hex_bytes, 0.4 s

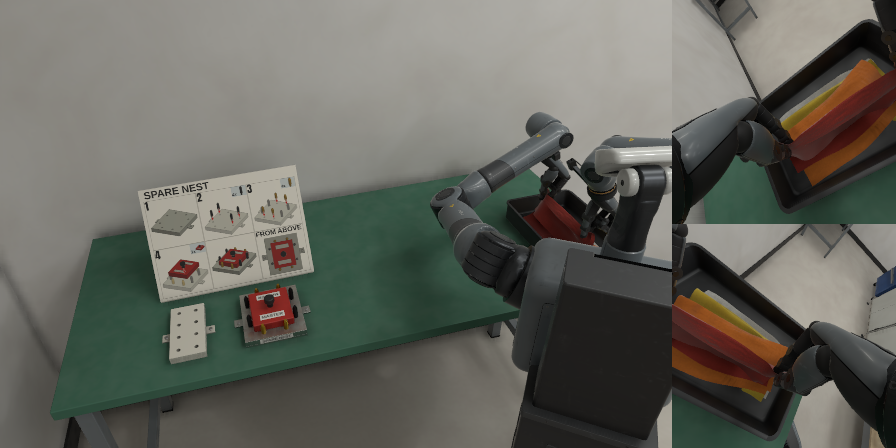R 621 855 1123, -32 95 -5, 92 32 22, 0, tips 15 33 124, 23 46 123, 6 44 66, -13 42 59. L 568 858 1311, -31 94 -10, -92 -33 -23, 0, tips 13 -41 124, 24 -52 125, 6 -45 63, -14 -43 56. Base. Camera 1778, -3 58 82, 100 6 0

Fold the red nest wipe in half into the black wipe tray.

7FF8347F9800800800FFF8008008008008008008008008008008008007FB7E17FF800800800FFF800800800800800800800800800800800800800800800
